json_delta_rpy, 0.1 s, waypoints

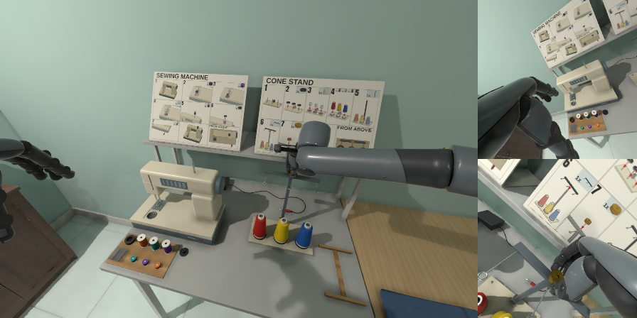R 658 -224 315, 0 0 -100, 98 -19 0, 18, tips 12 29 123, 25 63 124, 6 65 124, -13 40 61. L 359 299 518, 6 -4 -100, -100 -7 -5, 96, tips 17 13 122, 29 -106 123, 6 -107 125, -18 -107 121. Base. Head -3 34. Camera 138 -5 729, 83 -4 -56, -5 -100 0

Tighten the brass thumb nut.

{"right": {"position": {"x": 1.0, "y": -0.5, "z": 0.6}, "rotation": {"roll": -0.2, "pitch": 0.0, "yaw": -14.6}, "grip": 0.03, "thumb": {"thumb_x": 10.4, "thumb_y": 31.9, "thumb_z": -13.1}, "index": {"index_x": -1.1, "index_y": -13.6, "index_z": -5.1}, "middle": {"middle_x": 0.0, "middle_y": -16.8, "middle_z": -7.0}, "ring": {"ring_x": 0.0, "ring_y": 0.0, "ring_z": -3.0}}, "left": {"position": {"x": 0.1, "y": -0.4, "z": -1.0}, "rotation": {"roll": 0.0, "pitch": 0.0, "yaw": 0.3}}, "head": {"pan": -0.2, "tilt": 0.1}}
